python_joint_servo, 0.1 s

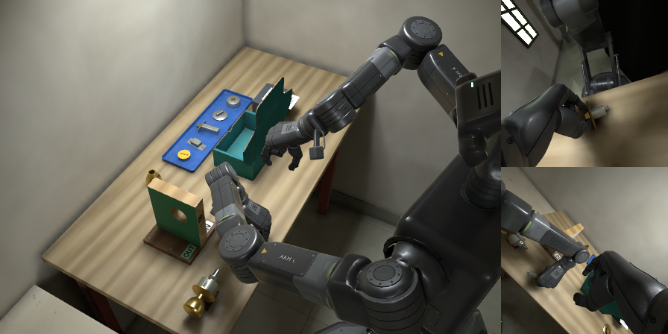R joints 106 23 -96 116 -114 73 -110, 418 22 1101, 6 -6 -100, 88 48 2, 25, tips 15 19 124, 15 74 125, 6 43 74, -10 40 66, -22 39 60. L joints 63 10 -79 46 95 -101 -112, 431 98 820, -10 18 -98, 88 48 0, 1, tips 15 -35 124, 16 -58 125, 6 -44 69, -10 -40 61, -21 -39 55. Torso joints 359. Base. Camera -65 637 1939, 46 -49 -74, -73 -69 0
right.servo_j([1.853, 0.394, -1.671, 2.027, -1.998, 1.269, -1.924])
right.gripper.move(0.025)
right.move_thumb(0.015, 0.019, 0.124)
right.move_index(0.015, 0.074, 0.125)
right.move_middle(0.006, 0.043, 0.074)
right.move_ring(-0.010, 0.040, 0.066)
right.move_little(-0.022, 0.039, 0.060)
left.servo_j([1.096, 0.171, -1.377, 0.805, 1.661, -1.764, -1.952])
left.gripper.move(0.001)
left.move_thumb(0.015, -0.035, 0.124)
left.move_index(0.016, -0.058, 0.125)
left.move_middle(0.006, -0.044, 0.069)
left.move_ring(-0.010, -0.040, 0.061)
left.move_little(-0.021, -0.039, 0.055)
torso.move(0.359)
base.move(0.000, 0.000, 0.000)

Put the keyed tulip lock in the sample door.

right.move_index(0.015, 0.075, 0.125)
right.move_middle(0.007, 0.043, 0.074)
right.move_ring(-0.010, 0.040, 0.065)
right.move_little(-0.021, 0.039, 0.060)
left.servo_j([1.113, 0.197, -1.361, 0.865, 1.673, -1.789, -1.910])
left.gripper.move(0.000)
left.move_thumb(0.017, -0.050, 0.118)
left.move_index(0.019, -0.043, 0.119)
left.move_middle(0.006, -0.044, 0.067)
left.move_ring(-0.010, -0.040, 0.059)
left.move_little(-0.021, -0.039, 0.054)
